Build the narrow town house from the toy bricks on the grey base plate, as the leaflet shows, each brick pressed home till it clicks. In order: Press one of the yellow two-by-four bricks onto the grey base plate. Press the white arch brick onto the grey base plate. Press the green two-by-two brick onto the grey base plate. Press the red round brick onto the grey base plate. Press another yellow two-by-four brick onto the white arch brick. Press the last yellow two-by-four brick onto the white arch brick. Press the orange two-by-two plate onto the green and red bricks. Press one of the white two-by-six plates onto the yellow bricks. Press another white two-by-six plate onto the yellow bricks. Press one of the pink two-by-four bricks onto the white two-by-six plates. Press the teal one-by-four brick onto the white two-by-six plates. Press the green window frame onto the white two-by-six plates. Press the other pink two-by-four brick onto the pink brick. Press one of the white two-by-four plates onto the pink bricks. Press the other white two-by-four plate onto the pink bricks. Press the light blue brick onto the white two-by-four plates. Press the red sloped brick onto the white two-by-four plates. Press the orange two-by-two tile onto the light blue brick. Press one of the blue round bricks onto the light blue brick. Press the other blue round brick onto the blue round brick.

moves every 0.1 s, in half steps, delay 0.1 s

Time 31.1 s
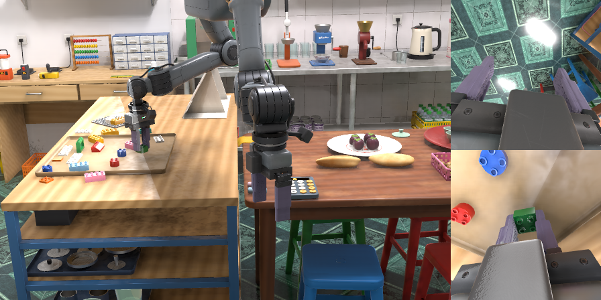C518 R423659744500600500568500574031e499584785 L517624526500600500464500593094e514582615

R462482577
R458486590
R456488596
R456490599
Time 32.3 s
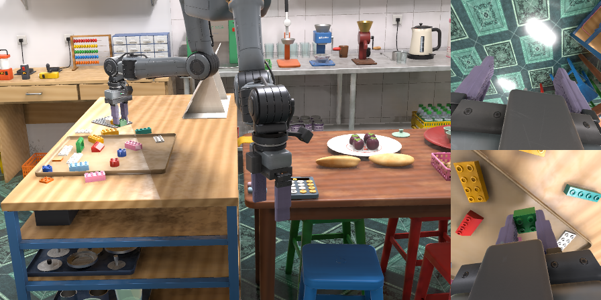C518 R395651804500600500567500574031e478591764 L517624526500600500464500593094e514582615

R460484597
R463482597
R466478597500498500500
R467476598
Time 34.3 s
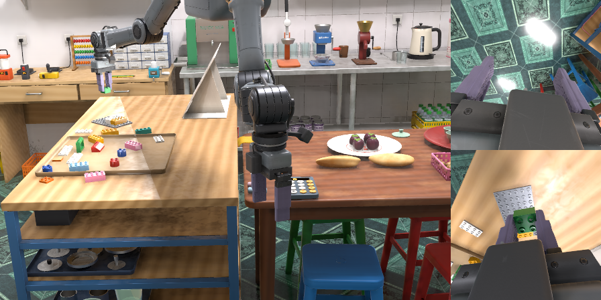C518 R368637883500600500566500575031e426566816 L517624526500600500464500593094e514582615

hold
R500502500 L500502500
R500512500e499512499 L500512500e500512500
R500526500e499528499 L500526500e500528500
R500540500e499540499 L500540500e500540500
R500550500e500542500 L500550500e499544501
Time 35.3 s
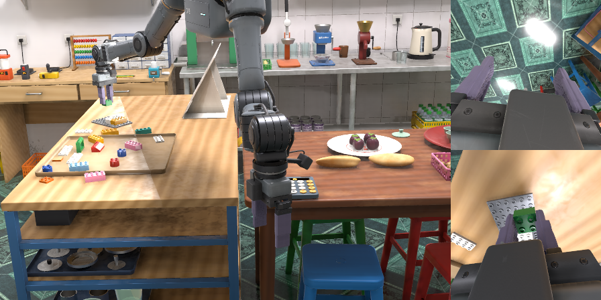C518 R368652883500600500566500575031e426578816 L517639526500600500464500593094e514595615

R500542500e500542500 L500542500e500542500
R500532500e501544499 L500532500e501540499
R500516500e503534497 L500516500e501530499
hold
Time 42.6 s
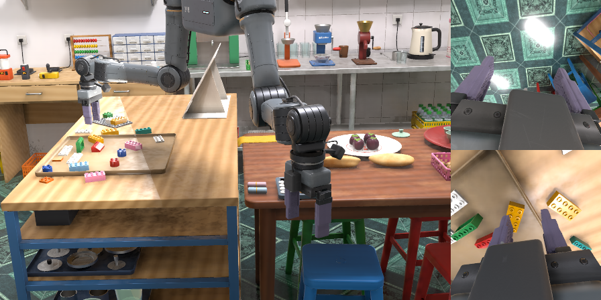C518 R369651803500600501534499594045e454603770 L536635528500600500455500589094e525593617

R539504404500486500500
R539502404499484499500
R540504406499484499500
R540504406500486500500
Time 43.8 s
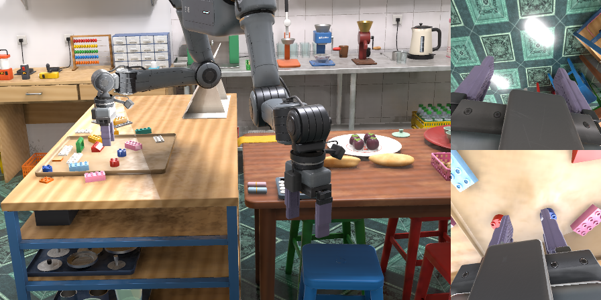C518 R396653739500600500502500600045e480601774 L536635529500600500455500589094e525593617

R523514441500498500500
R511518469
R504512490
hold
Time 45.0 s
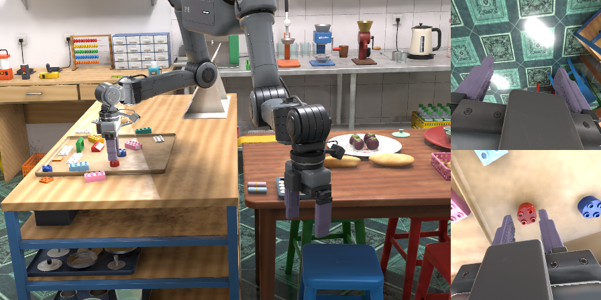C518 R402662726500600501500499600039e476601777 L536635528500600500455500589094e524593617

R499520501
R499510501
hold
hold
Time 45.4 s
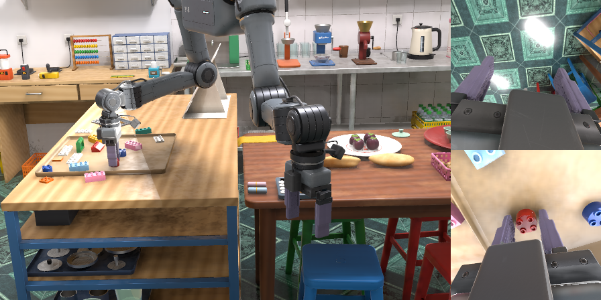C518 R401666726500600501500499600039e476601777 L536635528500600500455500589094e524593617

R500500500499500499460
hold
R501500499500500500500
hold
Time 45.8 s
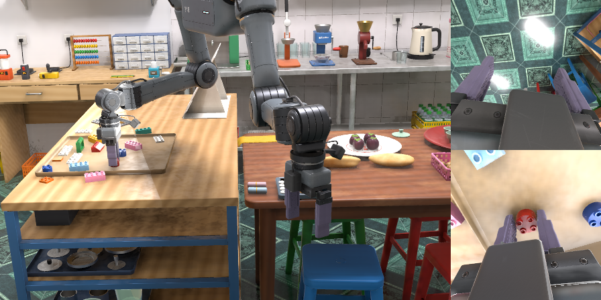C518 R401666726500600500500500600031e476601776 L536635528500600500455500589094e524593617

hold
hold
R500498500
R499484501
R497468509
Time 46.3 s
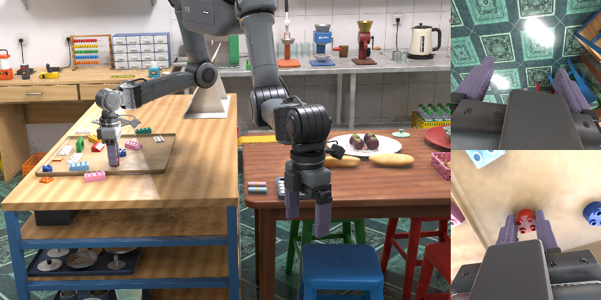C518 R401665726500600500500500600030e476601776 L536635528500600500455500589094e524593617

R488460538
R479462571500504500500
R474474591500508500500
R470488598500512500500
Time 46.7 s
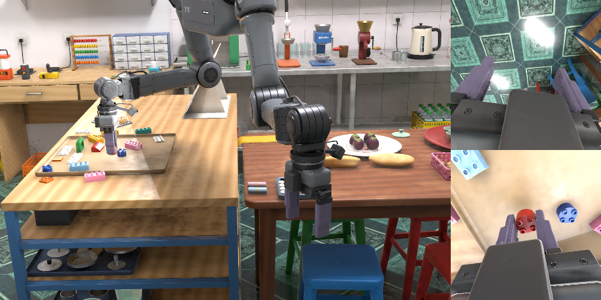C518 R398657737500600499502500600030e480600775 L536635528500600500455500589094e524593617

R467496601501518501500
R467500604501520501500
R467500604503520500500
R467500601503520500500
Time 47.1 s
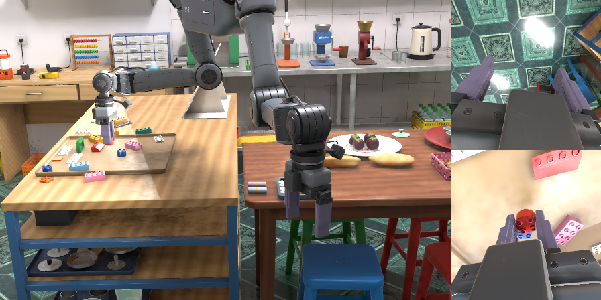C518 R391657760500600499516501599030e482600768 L536635528500600500455500589094e524593617

R467500604501522501500
R467500604500522500500
R468500603500520500500
R467500604501520501500
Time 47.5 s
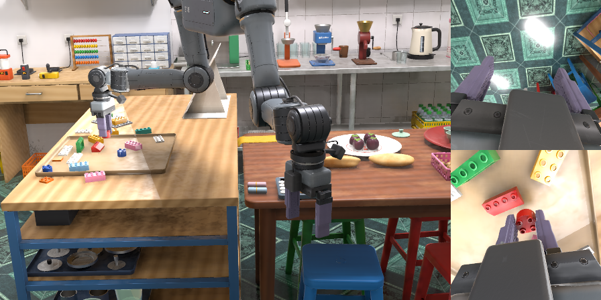C518 R384657782500600499531501595030e474602763 L536635528500600500455500589094e524593617

R467500604503522500500
R466498603503522500500
R466498603501520501500
R468500603500520500500
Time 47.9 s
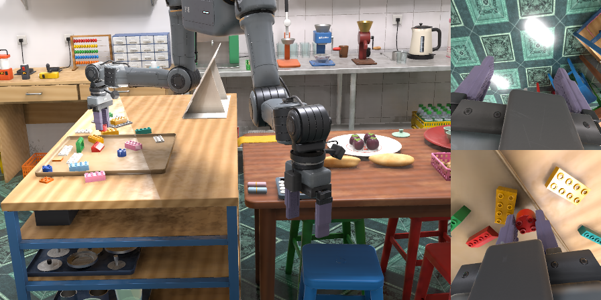C518 R377657805500600500546500589030e461603766 L536635528500600500455500589094e524593617

R468500603500520500500
R468498603501520501500
R468498603503520500500
R470498601501520499500
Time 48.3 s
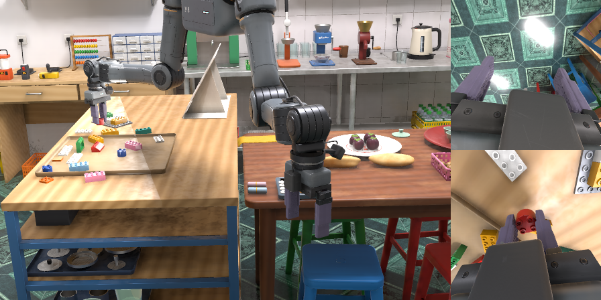C518 R370657828500600500559500581030e447601775 L536635528500600500455500589094e524593617

R468498603500522500500
R468498603501522501500
R468498603501518501500
R470500601501514501500
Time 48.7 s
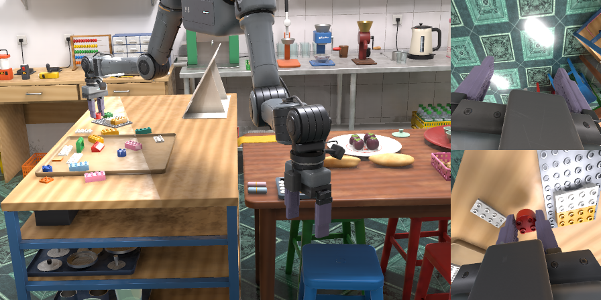C518 R363657850500600500571500570030e433595789 L536635528500600500455500589094e524593617

R472502593501508501500
R476506577501504501500
R484512551
R492514526
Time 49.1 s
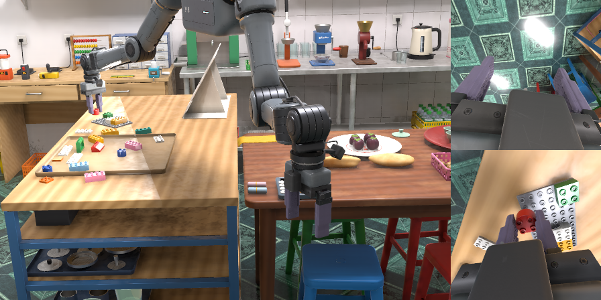C518 R358658869500600500575501566030e420581805 L536635529500600500455500589094e524593617

R499514507501500499500
R500510500
hold
R500502500
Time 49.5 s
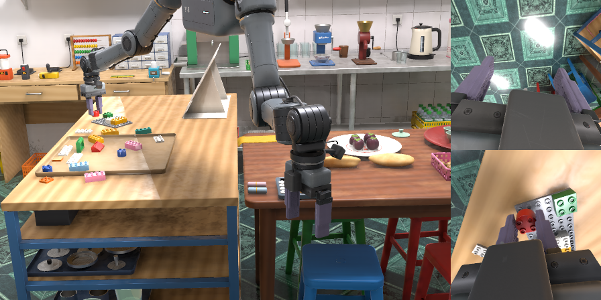C518 R357660871500600500576500566030e417576809 L536635528500600500455500589094e525593617

hold
hold
R499512499
R500524497500498500500
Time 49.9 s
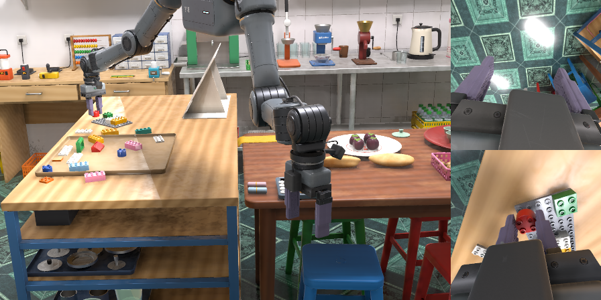C518 R357661871500600500576500566030e417576809 L536635528500600500455500589094e525593617

R503522497
R503512500
R500506500
R500506500
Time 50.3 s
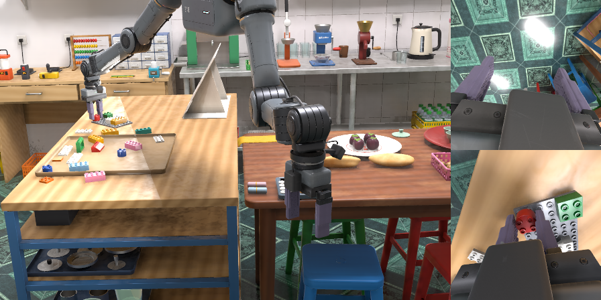C518 R358665871500600500575500566030e415574811 L536635528500600500455500589094e524593617

R504514496
R507524493
R508524491
hold
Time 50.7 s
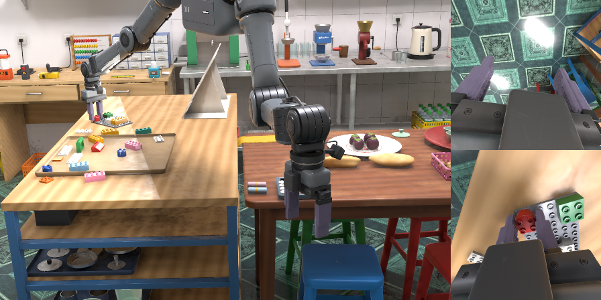C518 R357666871500600500575500566030e415573811 L536635529500600500455500589094e525593617

hold
R504510496
R501502499499500499510
R501500499499500499508
hold
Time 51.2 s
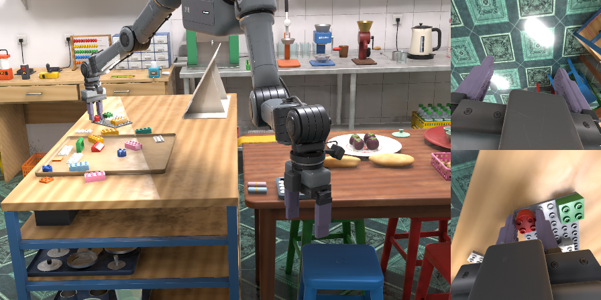C518 R357666871500600500575500566030e414572812 L536635528500600500455500589094e524593617

hold
R500496500
R497484500
R500472497501500501500
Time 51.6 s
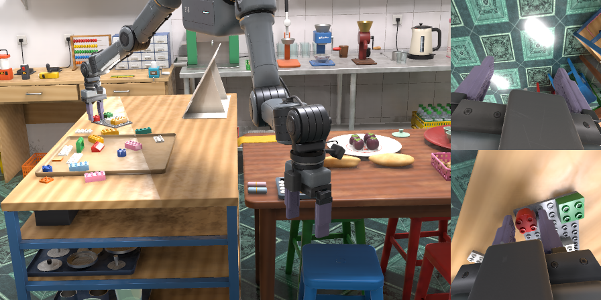C518 R357665871500600500575500566038e414572812 L536635528500600500455500589094e525593617

R504460479
R510454457
R513460435
R515476415500500500497
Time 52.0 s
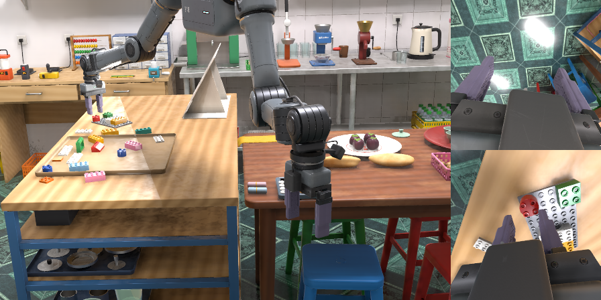C518 R358657866500600501575500566038e421583803 L536635528500600500455500589094e525593617

R519490402
R520498398
R520500398
R519502399499502499500
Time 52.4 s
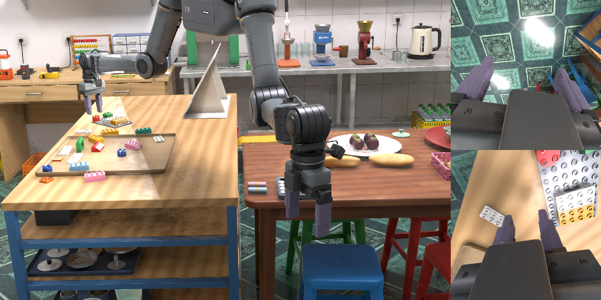C518 R362653846499600501575500566038e432595789 L536635528500600500455500589094e525593617

R519502399
R519502399
R519502399
R519502399
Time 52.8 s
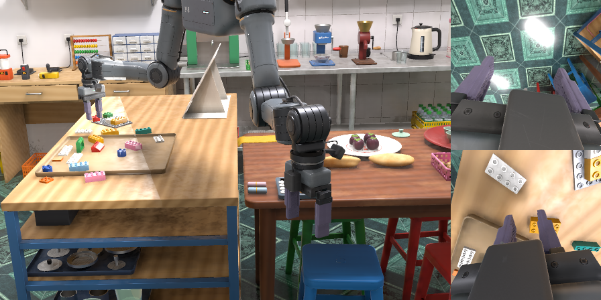C518 R366653824500600501576500565035e444600778 L536635528500600500455500589094e525593617

R519502402
R518504406
R514510428
R507518457
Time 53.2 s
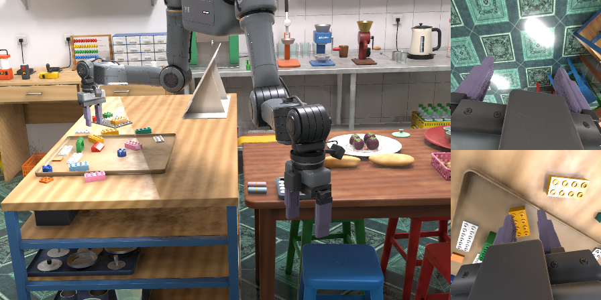C518 R370654802500600501576500565035e455603772 L536635528500600500455500589094e525593617

R501516482
R500506494
hold
hold
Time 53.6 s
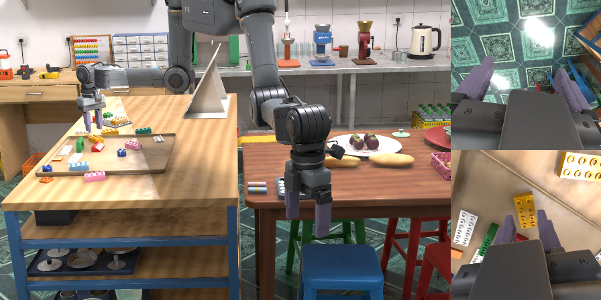C518 R371656796500600501576500566035e457603770 L536635528500600500455500589094e525593617

R500504500500500500495
R503516497
R506528494
R504530496
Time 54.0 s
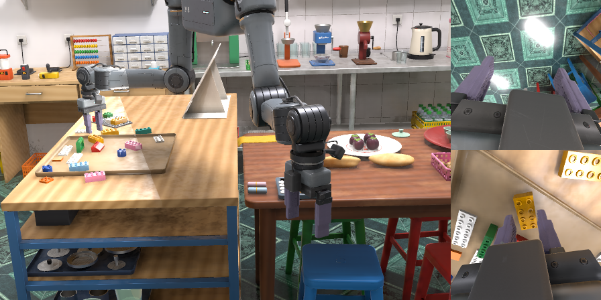C518 R371659796500600501576500566035e457603770 L536635528500600500455500589094e524593617

R501526499
R500514500
hold
hold
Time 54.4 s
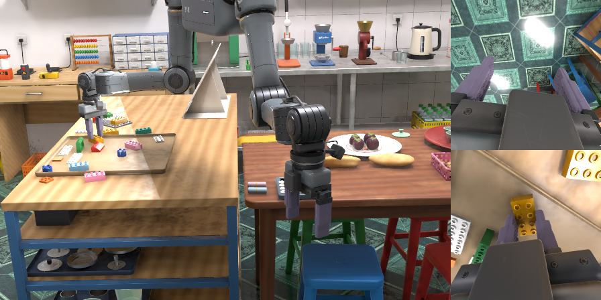C518 R372663796500600501576500566030e457603768 L536635528500600500455500589094e524593617

R500500500500500500470
hold
hold
hold
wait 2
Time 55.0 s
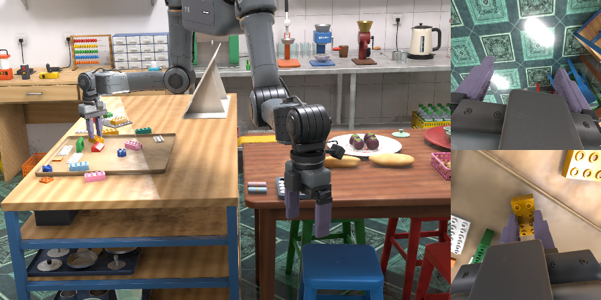C518 R372663796500600501576500565025e457603768 L536635528500600500455500589094e524593617

R499498501
R499482501
R500466506
R504454534
R507448568499498499500
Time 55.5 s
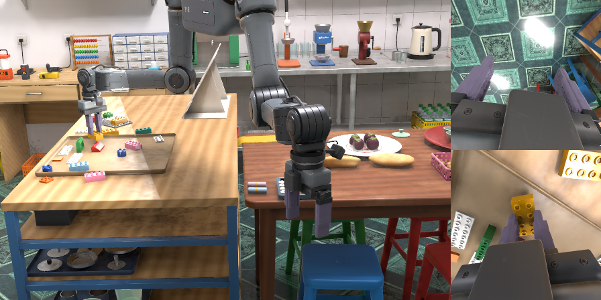C518 R372658797500600501575500566025e458603769 L536635528500600500455500589094e524593617

R509462592499494499500
R510482603500492500500
R511494607500492500500
R511498610501492501500
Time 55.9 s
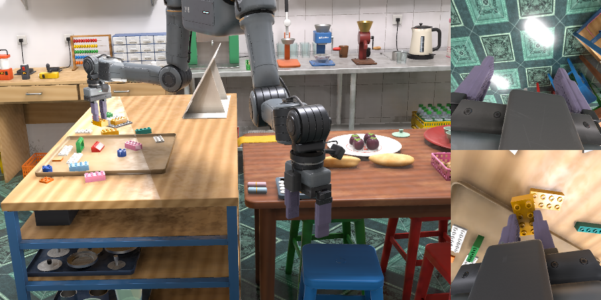C518 R374651817500600499573500569025e453602773 L536635528500600500455500589094e524593617

R511500610501492501500
R511500610501492499500
R512500609501492499500
R510500603501492501500
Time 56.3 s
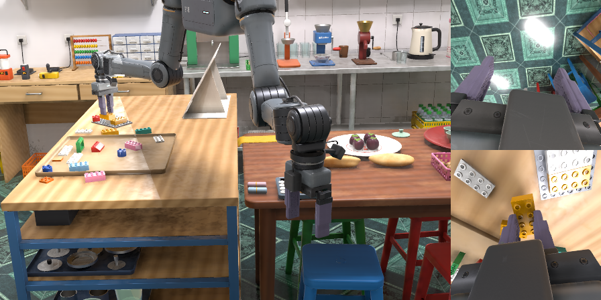C518 R377651842500600499568500573025e445600780 L536635528500600500455500589094e524593617

R508508579
R505514552
R502516527
R502514510
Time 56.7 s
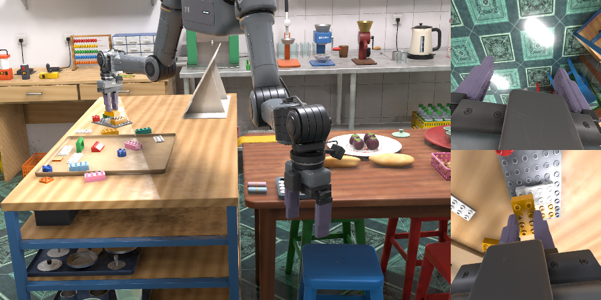C518 R378653857500600500566501575025e439597790 L536635528500600500455500589094e524593617

R501508501
hold
hold
hold
R499508499501500499500
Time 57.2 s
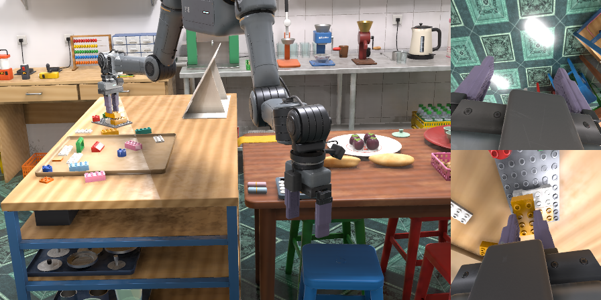C518 R378655858499600500566500575025e439596790 L536635528500600500455500589094e525593617

R499514499
R499510501
hold
R500502500
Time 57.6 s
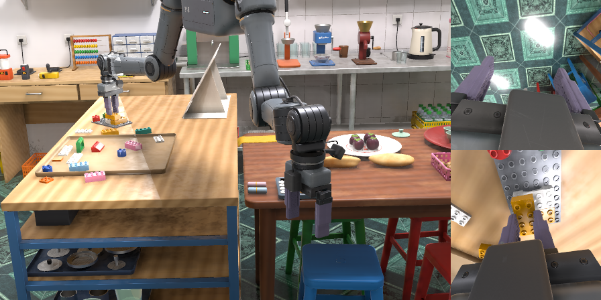C518 R378657858500600501566499575025e438596791 L536635528500600500455500589094e525593617

R501502499
hold
R499504499
R501518496
R506532494
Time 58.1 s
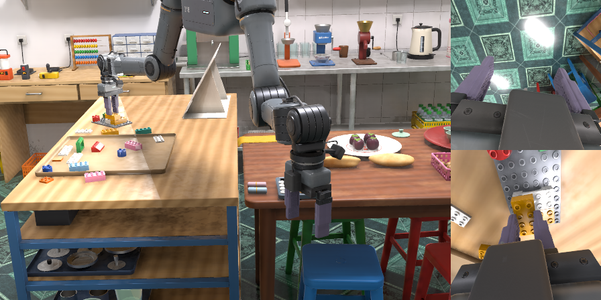C518 R378657858500600501566499575025e438596791 L536635529500600500455500589094e524593617

R507534493
hold
hold
R504514496
R501502499500498500510
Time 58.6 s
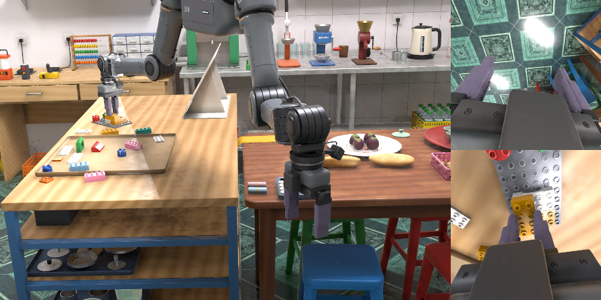C518 R378658858500600501566500575025e439596790 L536635529500600500455500589094e524593617

R501498499500498500507
hold
hold
hold
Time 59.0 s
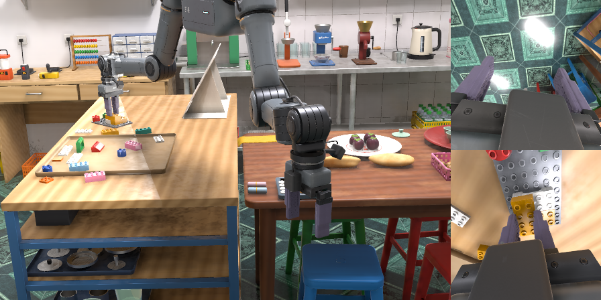C518 R378658858500600501565500576033e439596790 L536635528500600500455500589094e525593617

hold
R500498500
R500488497
R501478487499502499536
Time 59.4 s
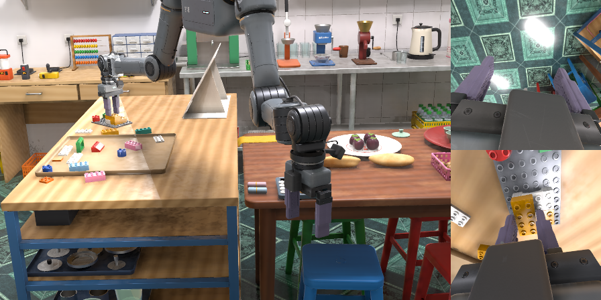C518 R378657858500600501565500576032e439596790 L536635528500600500455500589094e525593617

R502478460499508499500
R504484435500516500500
R505492422500524500500
R505498422500530500500
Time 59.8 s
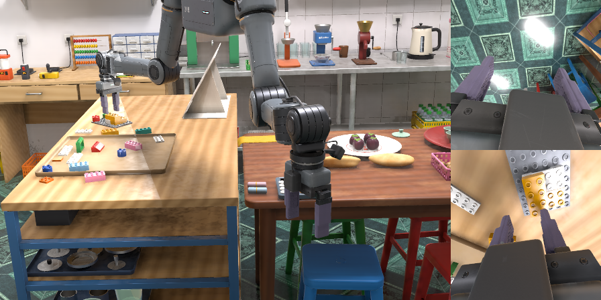C518 R379653848500600501572500570051e442599785 L536635528500600500455500589094e524593617

R504502424500532500500
R505504425499532499500
R505508425497528500500
R504512432499524501500
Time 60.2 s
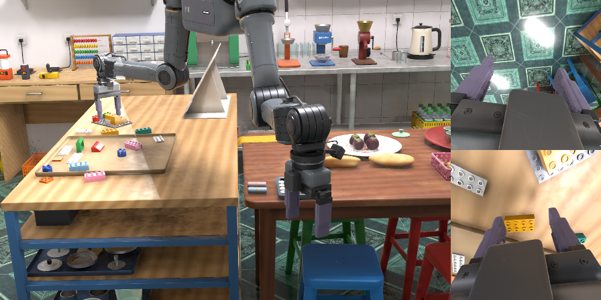C518 R380653831500600500586499550068e451602778 L536635528500600500455500589094e525593617

R502520452500514500500
R501522476
R500514494
hold
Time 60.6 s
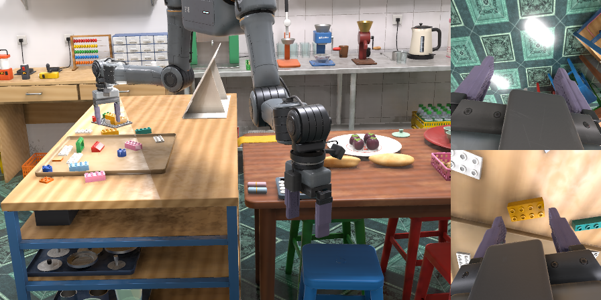C518 R380657822500600500590500543068e455603773 L536635528500600500455500589094e525593617

hold
hold
R503516497500502500494
R504530496
R504532496
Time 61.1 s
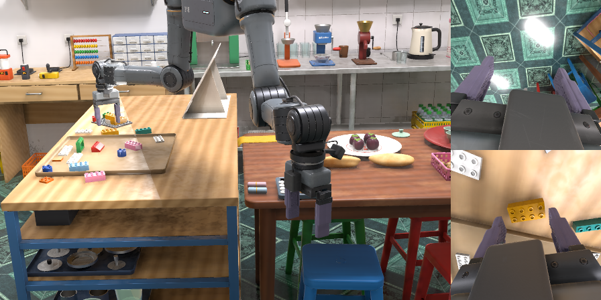C518 R380659822500600500591500542068e455603772 L536635529500600500455500589094e525593617

R500526500
R499514501
hold
hold
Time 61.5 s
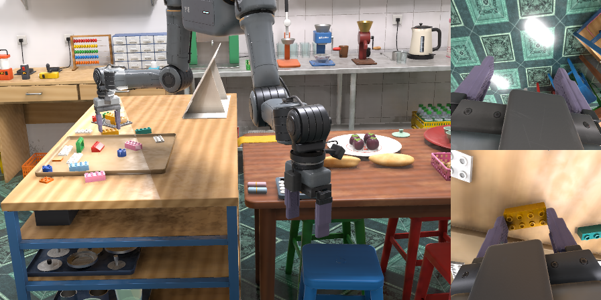C518 R381664821500600500591500542062e454603771 L536635528500600500455500589094e524593617

R500500500500500500460
R500500500500500500460
R500500500500500500490
R500500500500500500490
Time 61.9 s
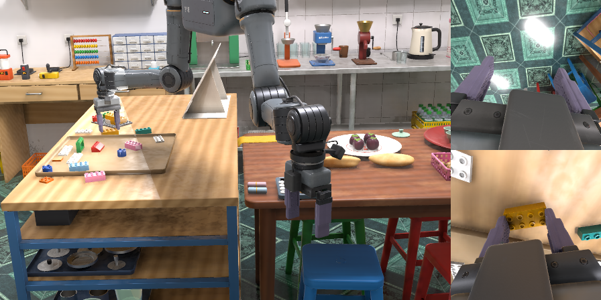C518 R381664821500600500591500542057e454603771 L536635528500600500455500589094e524593617

R500498500500500500490
R500486500
R500470503
R500452514500508500500
R502442527500518500500
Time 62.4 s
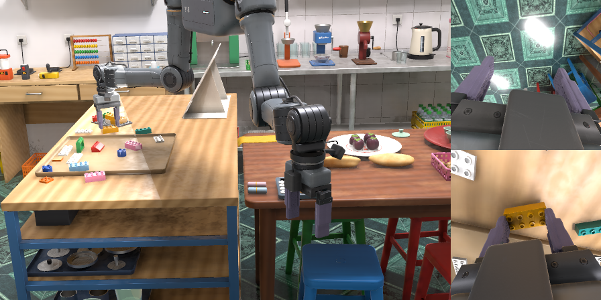C518 R381660822500600500591500541057e455603771 L536635528500600500455500589094e524593617

R502454535500526500500
R502472538499532499500
R502482538499534499500
R501486540500534500500
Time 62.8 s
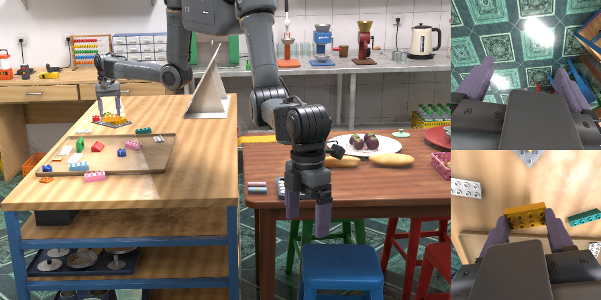C518 R381651830500600500598500521057e454602777 L536635528500600500455500589094e524593617

R504490540500534500500
R504492542500534500500
R504492542501534501500
R502494541501534501500
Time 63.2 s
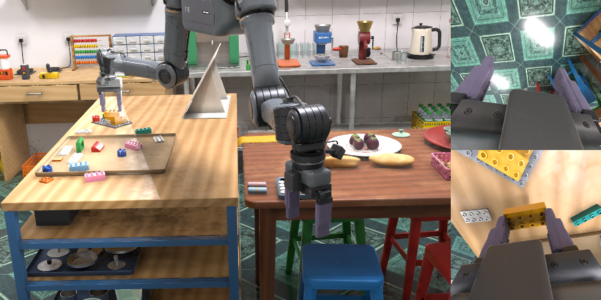C518 R382648839500600500600500495057e450601782 L536635528500600500455500589094e524593617

R502496541501534499500
R501494542501534499500
R502494544500534500500
R504496542500536500500
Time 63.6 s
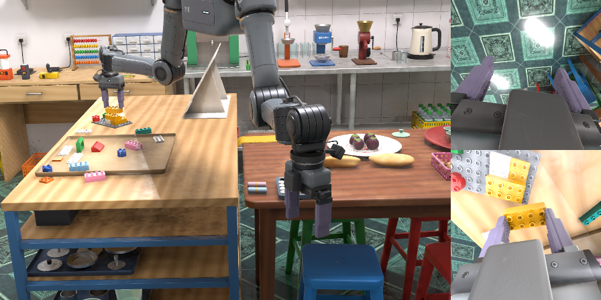C518 R382647848500600500595500468057e447599788 L536635528500600500455500589094e524593617

R504496542500536500500
R502496544500534500500
R503502547500532500500
R503508547501530501500
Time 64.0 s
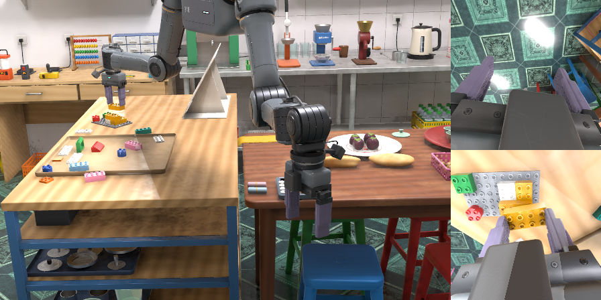C518 R383647858500600500583500444057e442596793 L536635528500600500455500589094e524593617

R502518535501520501500
R503528520501508499500
R502524507501502499500
R500516503
